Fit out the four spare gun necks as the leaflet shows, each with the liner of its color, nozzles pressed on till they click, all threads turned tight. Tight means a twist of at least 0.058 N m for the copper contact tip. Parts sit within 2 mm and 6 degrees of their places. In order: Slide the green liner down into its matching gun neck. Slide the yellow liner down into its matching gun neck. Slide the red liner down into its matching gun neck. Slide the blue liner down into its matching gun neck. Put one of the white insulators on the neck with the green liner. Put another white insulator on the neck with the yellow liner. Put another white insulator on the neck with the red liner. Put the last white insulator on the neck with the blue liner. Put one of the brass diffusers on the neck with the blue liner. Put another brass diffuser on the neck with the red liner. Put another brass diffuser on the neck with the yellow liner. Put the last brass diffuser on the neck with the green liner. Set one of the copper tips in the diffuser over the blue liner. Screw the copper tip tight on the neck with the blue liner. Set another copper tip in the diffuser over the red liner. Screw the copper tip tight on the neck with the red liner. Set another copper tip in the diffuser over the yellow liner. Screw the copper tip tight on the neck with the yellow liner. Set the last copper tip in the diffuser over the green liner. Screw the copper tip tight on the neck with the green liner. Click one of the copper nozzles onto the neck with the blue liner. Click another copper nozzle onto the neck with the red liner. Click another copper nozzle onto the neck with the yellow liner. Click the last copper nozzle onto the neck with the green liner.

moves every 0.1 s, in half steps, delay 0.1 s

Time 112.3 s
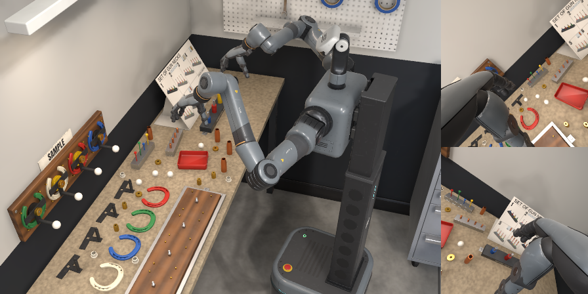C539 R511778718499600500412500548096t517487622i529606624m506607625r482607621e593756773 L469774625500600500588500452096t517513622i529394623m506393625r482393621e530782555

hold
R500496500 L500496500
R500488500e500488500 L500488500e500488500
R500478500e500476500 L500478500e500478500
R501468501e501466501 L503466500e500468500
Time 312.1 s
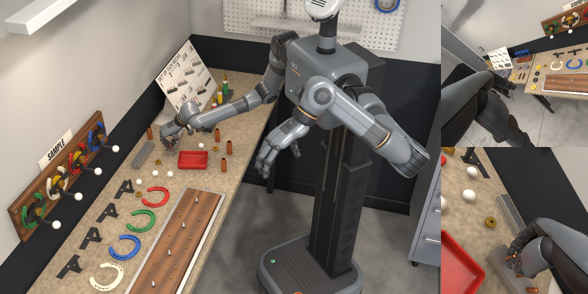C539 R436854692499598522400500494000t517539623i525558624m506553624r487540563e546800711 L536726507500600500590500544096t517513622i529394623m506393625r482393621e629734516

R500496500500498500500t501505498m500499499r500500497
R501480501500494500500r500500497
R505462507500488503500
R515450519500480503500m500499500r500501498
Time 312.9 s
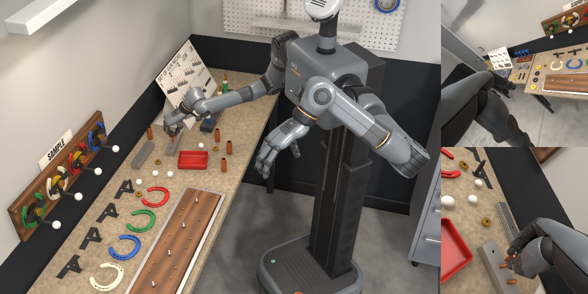C539 R442841698492598520404497474000t517539623i524558624m506553624r487541558e554795724 L536726506500600501590500544096t517513622i529394623m506393625r482393621e629734516

R568464577497470503500t502509497r500501499
R570468577497470503500t502509497m500497499
R570470577497468503500t502509497i499492497
R569474579497468503500
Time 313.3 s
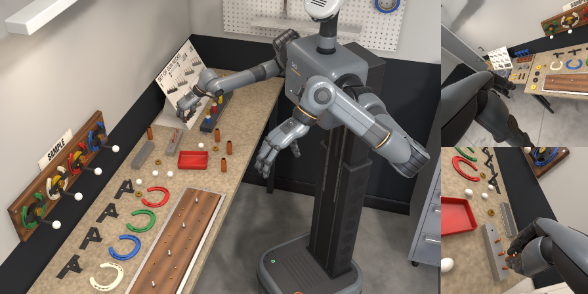C539 R456833715485598516412494452000t517540623i525558625m506552623r486543556e570780742 L536726507500600500590500544096t517513622i529394623m506393625r482393621e629734516

R568474580497470500500
R563476576497470500500e545414530
R559482569497470500500e549478496
R548494557496470502500e539518481
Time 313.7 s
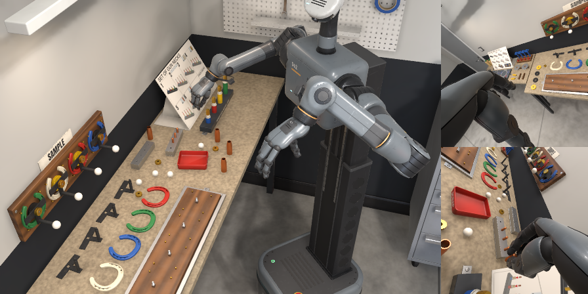C539 R471827731479597510426492433000t517540623i524558625m506551623r486543556e582757754 L536726507500600500590500544096t517513622i529394623m506393625r482393621e629734516

R536508544496472502500e517530481
R520522523497480500500e501528487
R506530508499490499500
R499522501
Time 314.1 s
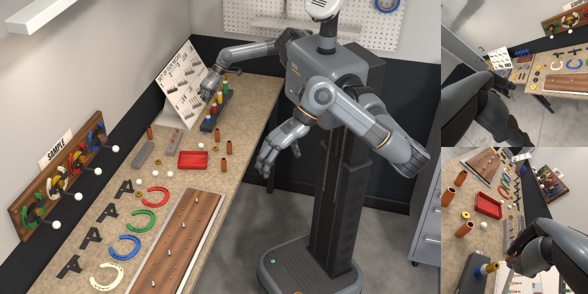C539 R479828740476597504441489420000t517540623i524558625m506551623r486543556e587761750 L536726507500600500590500544096t517513622i529394623m506393625r482393621e629734516

R500508500
hold
hold
hold
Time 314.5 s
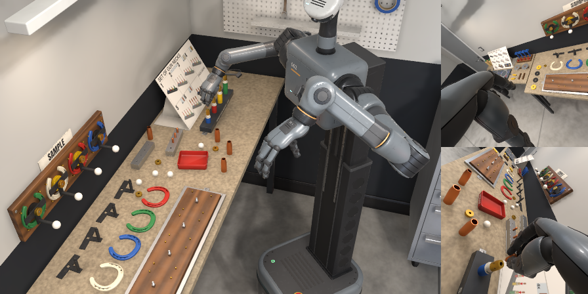C539 R479831740477597503442489419000t517540623i524558625m506551623r486543556e587762750 L536726507500600500590500544096t517513622i529394623m506393625r482393621e629734516

R497504506494500492500
R493508510489498485500
R493510507491498489500
R497510503
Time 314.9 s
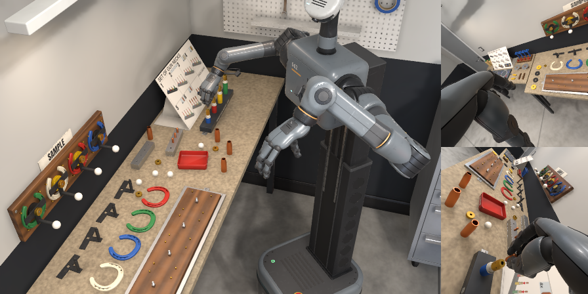C539 R479832741482598499442489419000t517540623i524558625m506551623r486543556e583763751 L536726507500600500590500544096t517513622i529394623m506393625r482393621e629734516

R503508500
R503506500i499491497m500499500
R501506499
R499508499
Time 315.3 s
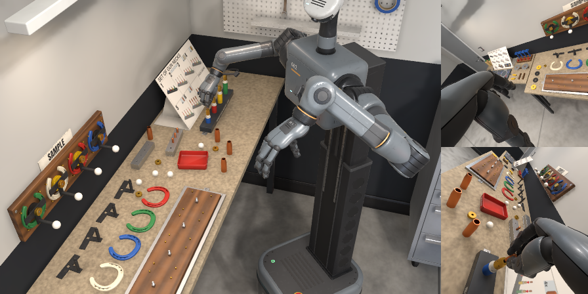C539 R478834742484599498442488419000t517540623i524558625m506552623r486543556e582764751 L536726507500600500590500544096t517513622i529394623m506393625r482393621e629734516

R499510501
R500508500
R500506500
hold
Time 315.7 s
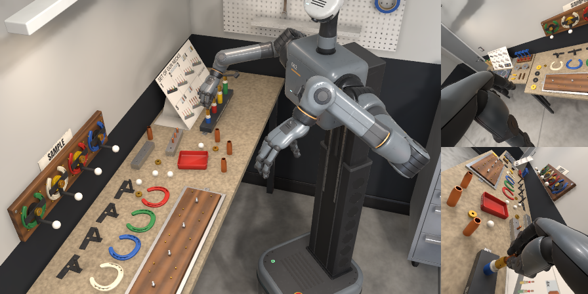C539 R478835741483599498442488419000t517540623i524558625m506551624r486543556e581764750 L536726507500600500590500544096t517513622i529394623m506393625r482393621e629734516

hold
hold
R501504499501526496500t502511496i499490496m500498499
R501504499501552493500t503517494i499487495m500496498
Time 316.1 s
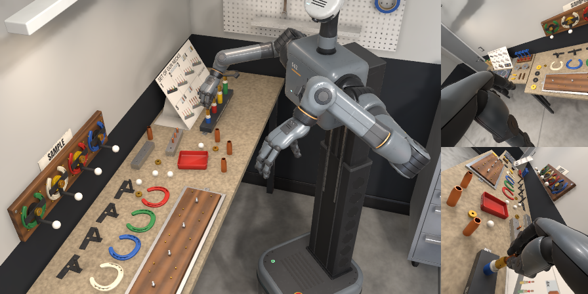C539 R478835741483599498442488419000t517540623i524558625m506551624r486543556e581765750 L536726507500600500590500544096t517513622i529394623m506393625r482393621e629734516

R501504499500562494500t503517493m500495497
R500502497500564494500t504517493
R499502499498564493500i499486495
R499500499497564494500e533564443
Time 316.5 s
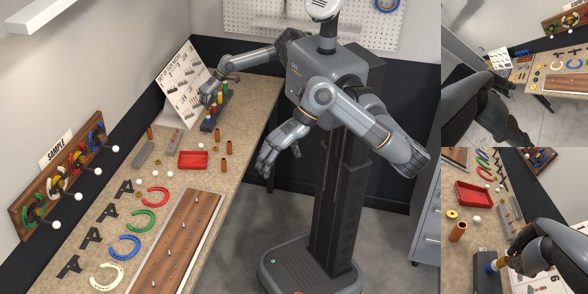C539 R479835741489599504413492450000t516541623i524557625m506551623r486543556e589763749 L537726506500600500590500544096t517513622i529394623m506393625r482393621e629734516

R499500499496564496500
R497500500496564496500
R497500500496562496500
R499498501496562496500i499486494m500498499
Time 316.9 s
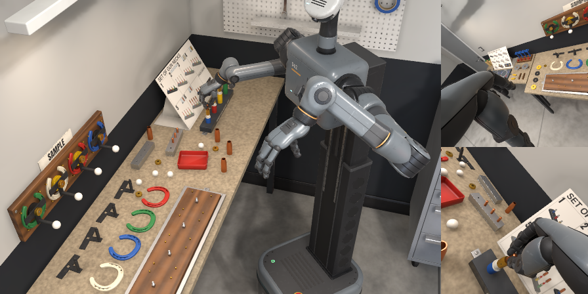C539 R479836741494600503401495490000t516541623i524557625m506550623r486543556e594778735 L536726507500600500590500544096t517513622i529394623m506393625r482393621e629734516

R499498501496562496500
R499500501497562497500e479546446
R500498503499562499500e477530466
R500498503500562500500e475520483
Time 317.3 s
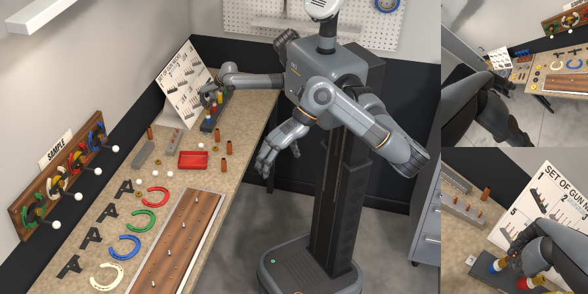C539 R478836740499600500409499542000t516540623i524557625m506550622r486543556e591791720 L536726506500600500590500544096t517513622i529394623m506393625r482393621e629734516

R500498503500562500500e473514494
R500498503500562500500e466516493
R500498503500562500500e458522481
R500498503500562500500e453520490
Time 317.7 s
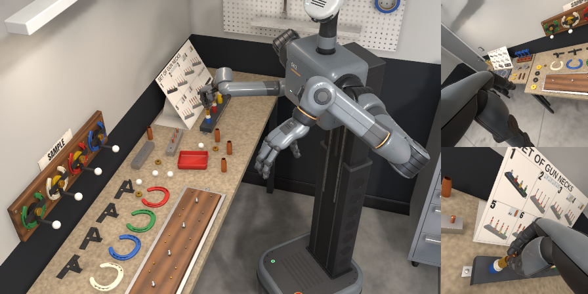C539 R478836740499600499438500578000t516540623i524557625m506549622r486543556e585795717 L536726506500600500590500544096t517513622i529394623m506393625r482393621e629734516

R500498503500562500500
R502498504501562499500e442524472
R502498504501562499500
R502498504500560500500t503514495i499489496m500499500e442514477
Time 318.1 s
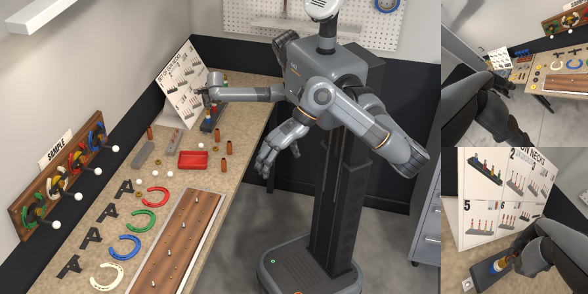C539 R478836739499600500480500598000t516540623i524557625m506549622r486543556e574800712 L536726506500600500590500544096t517513622i529394623m506393625r482393621e629734516

R502498504500550500500t501505499i500496499m500500501
R503498506500538500500t500499500i500501500m500501500
R503500503500522500500i500502500m500502500
R503500503t500500499i500502500m500503500
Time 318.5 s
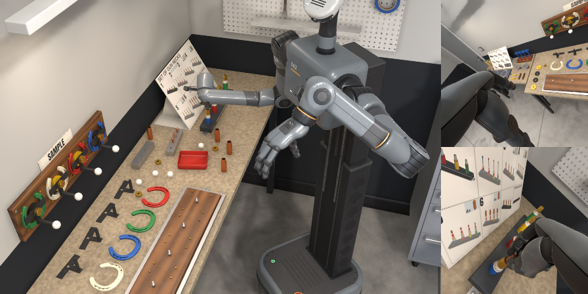C539 R477835740499600500518500598000t516538624i524557625m506549623r486543556e563803707 L536726507500600500590500544096t517513622i529394623m506393625r482393621e629734516

Rt500499499i500502500m500504500
Rt500496500i501505500m500508501r500499502
Rt500493500m500510501r500499505
Rt501493500m500509501r500499505
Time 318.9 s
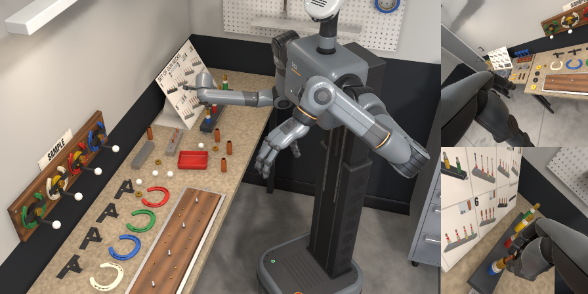C539 R478835740499600500521500598007t516534623i525561625m506554623r487542557e562803706 L536726507500600500590500544096t517513622i529394623m506393625r482393621e629734516

Rt501497500r500499506
R500500500500490500500m500503501r500499505
R500498500500476500500r500499504
R500498500500448500500e551484539
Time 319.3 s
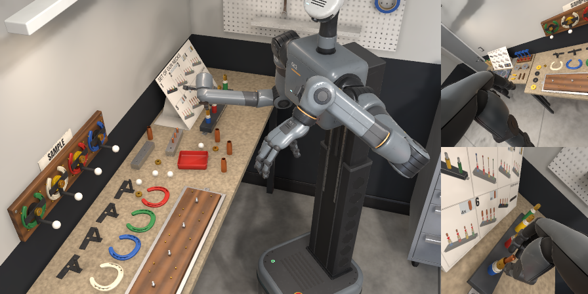C539 R478836740499600500518500598018t517529623i525564625m506563624r487541564e563803707 L536726507500600500590500544096t517513622i529394623m506393625r482393621e629734516

R501500501499416499500r500500501
R501500501499398499500
R501498501500394500500e592440578
R500498500499392501500
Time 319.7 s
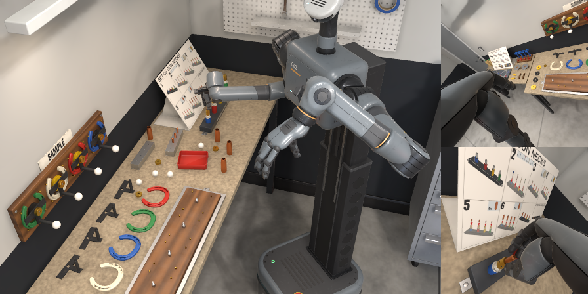C539 R478835740500600500463500593018t517529623i525564625m506564625r487540566e578797717 L536726507500600500590500544096t517513622i529394623m506393625r482393621e629734516

R499500499497392500500
R499498499499392501500e537394596
R499498499499392501500
R499500499497404500500
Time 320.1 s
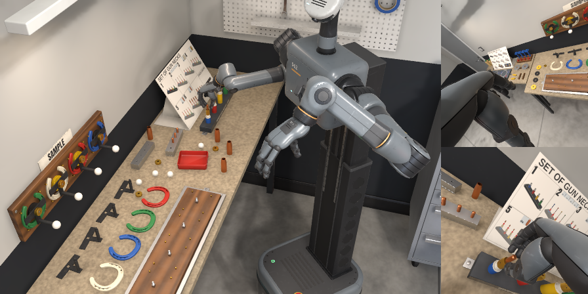C539 R478835740500600500407500538018t517529623i525564625m506564625r487540566e591778737 L536726507500600501590500544096t517513622i529394623m506393625r482393621e629734516

R500500500497422500500
R500500500499434501500e445380566
R500500500499436499500e439404547
R499500501499438499500e449452524
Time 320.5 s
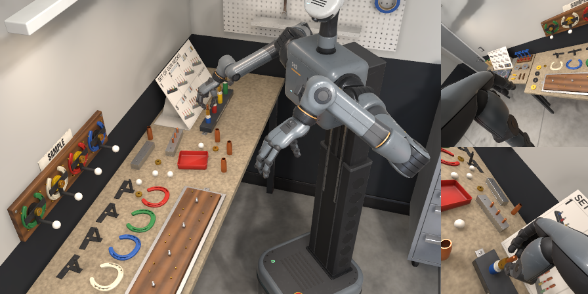C539 R478835740499600500403499477018t517529623i525564625m506564625r487540566e584751755 L536726507500600500590500544096t517513622i529394623m506393625r482393621e629734516

R497498500500438500500e470510503
R497496500500436500500e482552490
R500498500499422499500
R500500500499404499500
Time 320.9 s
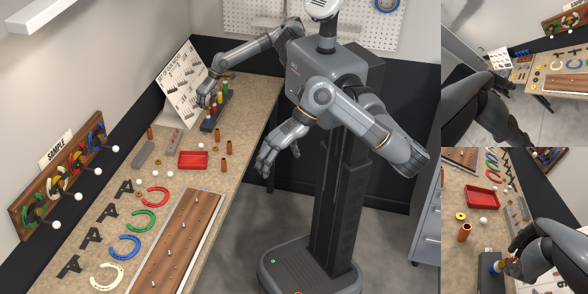C539 R478835740500600501424500435018t517529623i525564625m506564625r487540566e576751757 L536726507500600500590500544096t517513622i529394623m506393625r482393621e629734516

R497498500499394499500
R497500500499392499500
R497500500500392497500
R499498501501392499500t500501500i500498500m500498500
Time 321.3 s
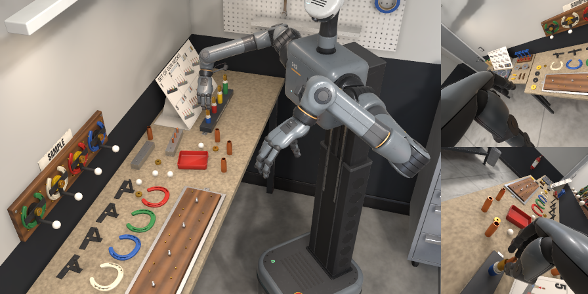C539 R478835740499600500489499401018t517529623i525564625m506564625r487540566e559756756 L536726507500600500590500544096t517513622i529394623m506393625r482393621e629734516

R500498503501392499500t500504500i499495500m500495500
R500498503501394499500i499494500m500495500
R499498501501394499500t500504500i499494500m500495500
R500500500503394500500t500499500i499494500m500495500e447486487
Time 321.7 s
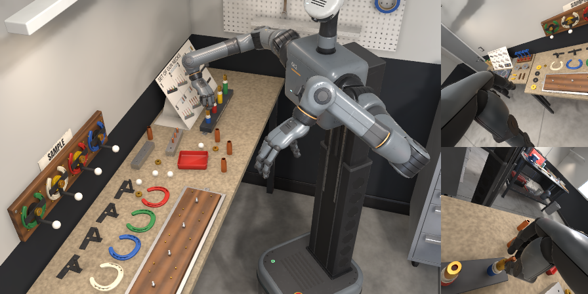C539 R477835740499600499565500424012t517532623i525560625m506560625r487540566e541757753 L536726507500600500590500544096t517513622i529394623m506393625r482393621e629734516

R500500500503392500500i499494500m500495500e454466494
R501500501503396500500i500498499m500495500
R500500503501430499500t500506499i500495498m500498499
R499500501501472499500t501514496i499492496m500496497r500500498
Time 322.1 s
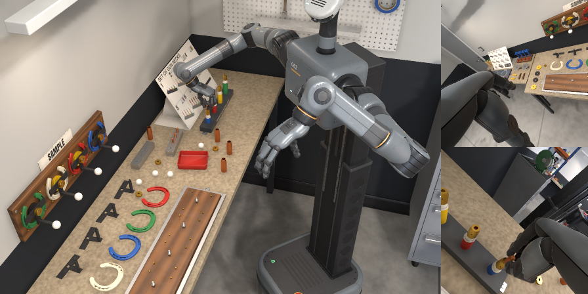C539 R478835740499600500600501493007t517531623i524556626m506554625r487540566e532752751 L536726507500600500590500544096t517513622i529394623m506393625r482393621e629734516

Rt502518494i499490496m500495496r500500497
Rt501510497i499491497m500498498r500500497
R500500500500504500500t502508498r500500497
R503498500500538500500m500501501r500500497
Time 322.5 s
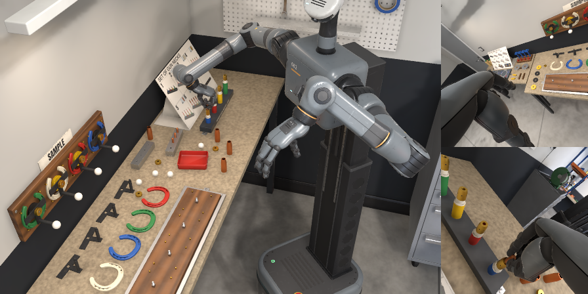C539 R477835740500600500600500506000t516536622i524556625m506549621r487540564e531752751 L536726507500600500590500544096t517513622i529394623m506393625r482393621e629734516

R501498501501580501500t502509498i499490497m500500501r500500497e510504504
R501500501501600501500t502511497i499490496m500499500r500500497
R500500500499606501500t504514496i499490496m500497499
R501500501499606501500t505515495i499488496r500501498
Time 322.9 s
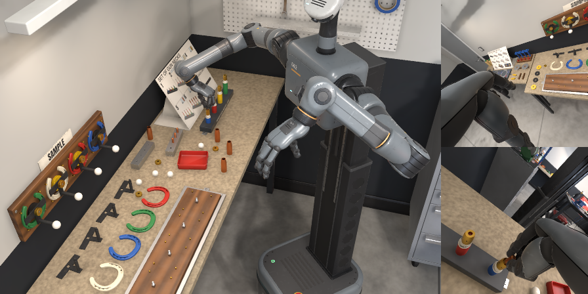C539 R477835740500600501591501458000t515535623i524554625m506550622r487540560e534752752 L536726507500600500590500544096t517513622i529394623m506393625r482393621e629734516

R501500501500606500500t505517494i499488495m500497498r500501498
R503500500500606500500t505518493i499486494m500497498e569488522
R504500498499606501500t506519493i499485494m500496498r500501499
R504500498500604503500m500497499
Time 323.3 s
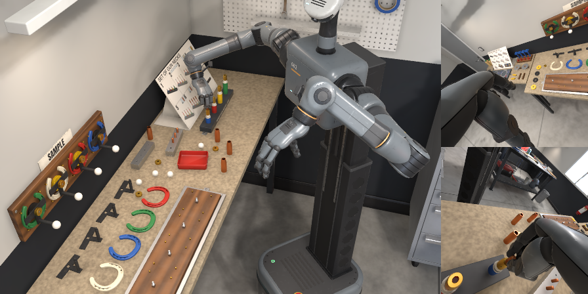C539 R477835740500600500532500405000t514536623i524554625m506547621r487541557e546752756 L536726507500600500590500544096t517513622i529394623m506393625r482393621e629734516

R504500498501604501500e593482514
R504500498500606500500
R506502497501606501500e585476504
R506502497501592501500
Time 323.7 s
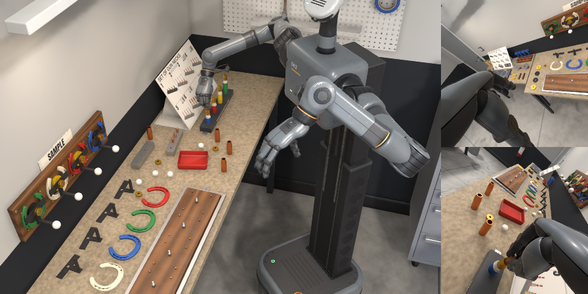C539 R477835741500600500454500411000t514536623i524554625m506546621r487542557e565748759 L536726507500600500590500544096t517513622i529394623m506393625r482393621e629734516

R506500497500574503500t508518493r500501499e550478499
R504500496500564503500e559524486
R504500496501566501500e579586461
R503498494501570501500e582626434
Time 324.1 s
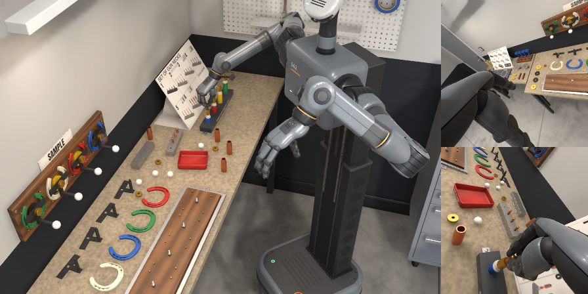C539 R477835741500600500411500454000t515537623i524554626m506546621r486543556e578746758 L536726507500600500590500544096t517513622i529394623m506393625r482393621e629734516

R503498494501572501500
R501498496501582501500
R500498497501596501500
R500498497503604500500
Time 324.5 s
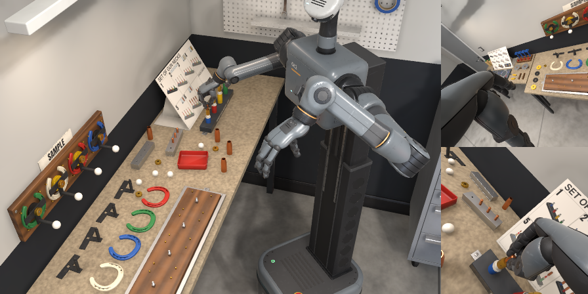C539 R478835741500600499400500509000t516537623i524555626m506546621r486543556e591772742 L536726507500600500590500544096t517513622i529394623m506393625r482393621e629734516

R500498497503606500500
R500500497503608500500e443582408
R500500497503608500500e424562431
R500498497501606499500e413542456
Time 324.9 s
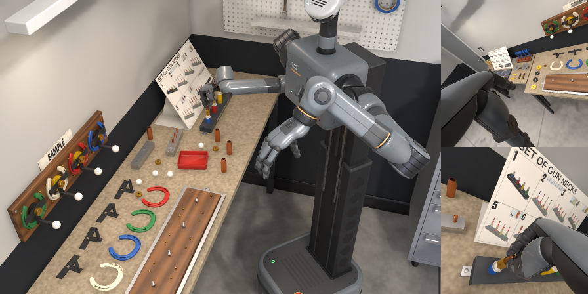C539 R478836740499600498437500577000t517537623i524555626m506546621r486543556e585794719 L536726506500600500590500544096t517513622i529394623m506393625r482393621e629734516

R499498499501606499500t506517494
R499498499503588497500t503508498i499492498m500499500e410528453
R500498497501560499500t500501500i500501500m500501500
R500498497501532499500t500499500i500501500
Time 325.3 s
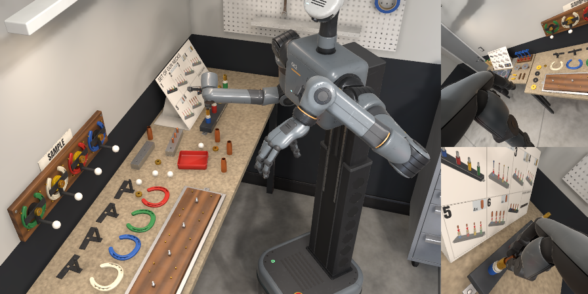C539 R478836740499600499507501600000t517536623i524555626m506546621r486543556e567802708 L536726507500600500590500544096t517513622i529394623m506393625r482393621e629734516

R500500497501512499500i500502499m500502500
Rt500498499i500502499m500503500
R500498500t500497500i500503500m500504501
R500498500t500493500i501510499m500513502r500498504
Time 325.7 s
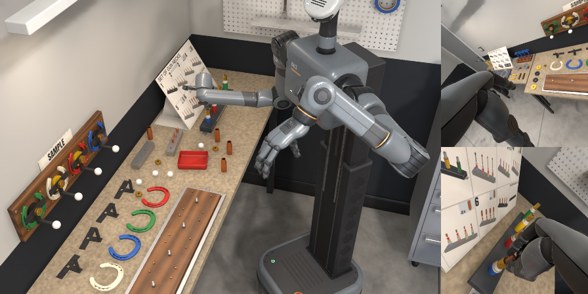C539 R478836740499600500521500598002t516534623i524558625m506548621r486543556e562803706 L536726507500600500590500544096t517513622i529394623m506393625r482393621e629734516

Ri501508499m500513503r500499505
Rt501498500i500504499m500510502r500499505
R500500500500490500500m500505502r500499506
R500500500500474500500t500501501i500499500r500499505
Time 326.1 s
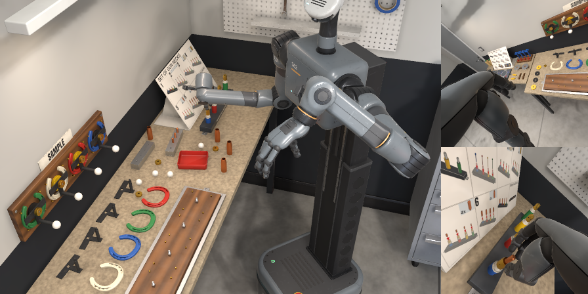C539 R478835740499600500521500598019t516528623i525566625m506561623r487542561e562803706 L536726507500600500590500544096t517513622i529394623m506393625r482393621e629734516

R500500503500448500500i500499500r500499504
R500500503500418500500m500501500e582470558
R501498501500398500500
R501498499499392499500
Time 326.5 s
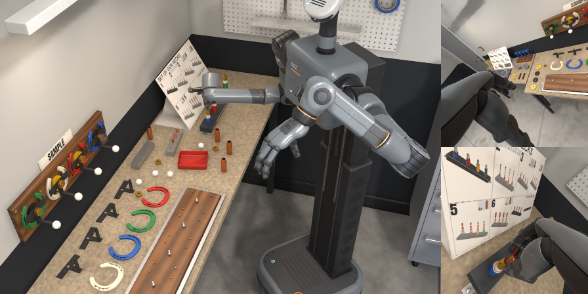C539 R477836740500600501483499599019t517529624i525564624m506563625r487540566e573800713 L536726506500600501590500544096t517513622i529394623m506393625r482393621e629734516

R501498499497392500500e579428583
R499500499499392501500
R499500499499392501500
R500500500497392500500e510372609
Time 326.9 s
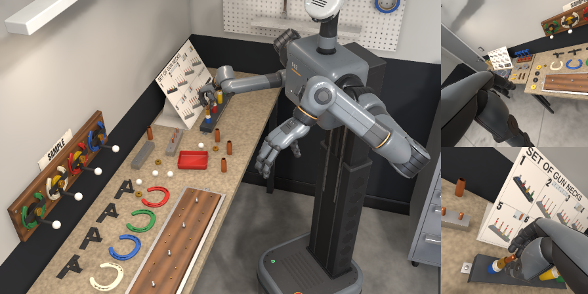C539 R478836740500600500417500556019t517529624i525564624m506564624r487540566e589785731 L536726507500600500590500544096t517513622i529394623m506393625r482393621e629734516

R500498500497404500500
R500498500499422501500
R499500499499434501500e445386566
R499500501499436499500e437406548
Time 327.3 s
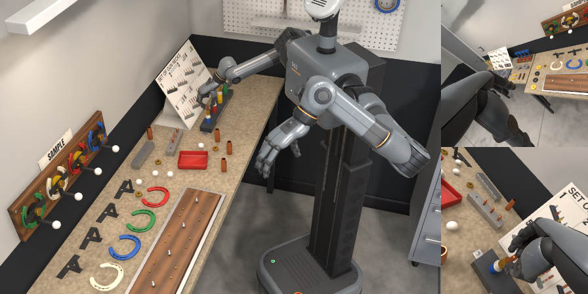C539 R478835740499600500401499488019t517529624i525564624m506564624r487540566e587758751 L536726507500600500590500544096t517513622i529394623m506393625r482393621e629734516

R499500501499436499500e447452525
R497498500500436500500e469508504
R497496500500434500500e480552490
R500498500499418499500
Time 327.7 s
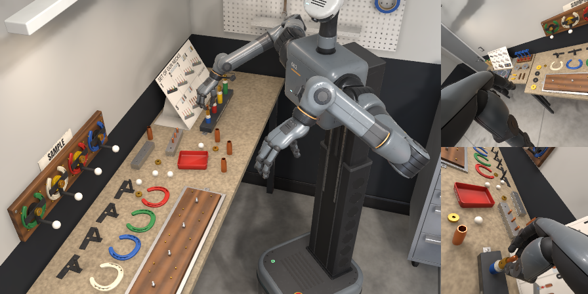C539 R478836741500600501417500444019t517529624i525564624m506564624r487540566e577748758 L536726507500600500590500544096t517513622i529394623m506393625r482393621e629734516

R500498500499402499500
R497498500499394499500
R497500500499392499500
R497500500500392497500
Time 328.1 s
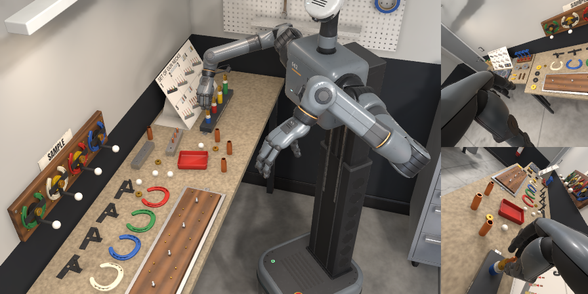C539 R478835740499600500472500404019t517529624i525564624m506564624r487540566e564756756 L536726507500600500590500544096t517513622i529394623m506393625r482393621e629734516

R499498501501394499500t500504500i500498500m500498500
R500498503501394499500t500506500i500496500m500495500
R500498503501392499500t500506500i500496500
R499498501503394497500t500501499i500495500m500495500
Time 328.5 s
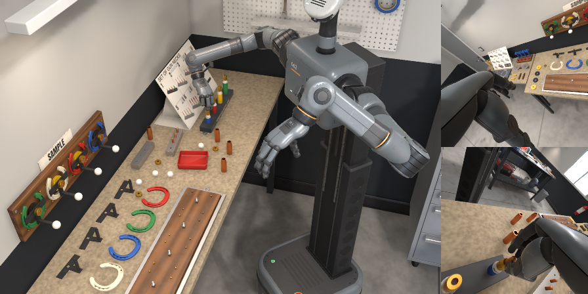C539 R478836740499600499550500413014t517532624i525563625m506562624r487540566e545757754 L536726507500600500590500544096t517513622i529394623m506393625r482393621e629734516

R499500501503394497500t500500499i500495500m500495500e445484486
R500500500503392500500i500495500m500495500e454464494
R500498500503398500500i500495500m500495500
R500498500501434499500i500498500m500498500
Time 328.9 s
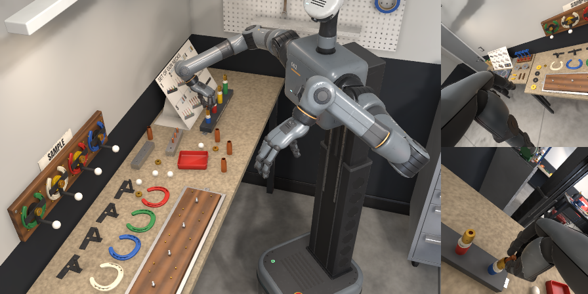C539 R477836740499600500597501476007t517533623i524557625m506555625r487540566e533753751 L536726507500600500590500544096t517513622i529394623m506393625r482393621e629734516

R500498500500476500500t500505499i500497499m500499499
Rt501512496i500494497m500497497r500500497
hold
R500500500500506500500t501508498m500498499r500500497
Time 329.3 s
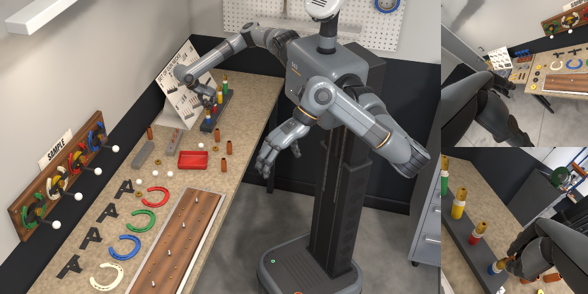C539 R478835740499600500600501506003t516535623i524556625m506552623r487540566e531751751 L536726507500600500590500544096t517513622i529394623m506393625r482393621e629734516

R503500500500540500500r500500497
R503500500500582500500i499493498r500500497
R501500501500602500500t503509498m500499500r500500497
R501500501500606500500t503511497i499493498m500498500r500500497e533498514
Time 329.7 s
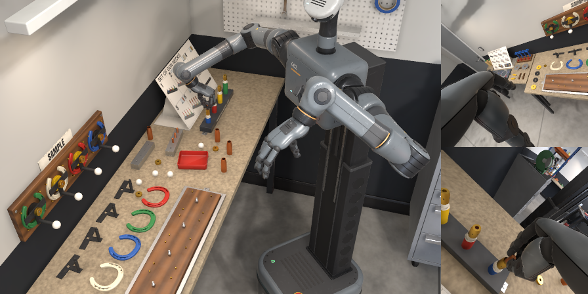C539 R477835740499600500597501475001t515536623i524555624m506550622r487540561e533753751 L536726506500600501590500544096t517513622i529394623m506393625r482393621e629734516

R503500500500606500500t504513496i499492497m500497499
R503500500500606500500t504515494i499491496m500497498r500501498
R504500498499606501500t505517494i499490496m500497498
R504500498500606503500t505518493r500501499e585488523
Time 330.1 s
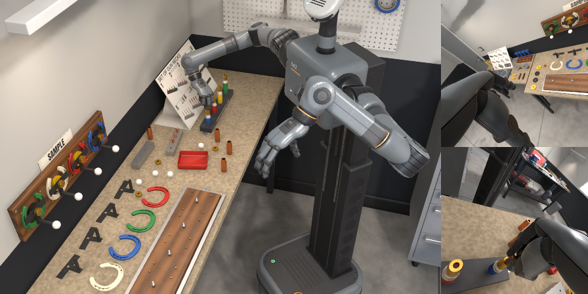C539 R477835740500600500549500413000t515537623i524555624m506548622r487540558e542753754 L536726507500600500590500544096t517513622i529394623m506393625r482393621e629734516

R506500497501606501500i499489496r500501499
R504500496500606500500r500501499
R504500496499606501500r500501499
R504500496501604501500e587476503
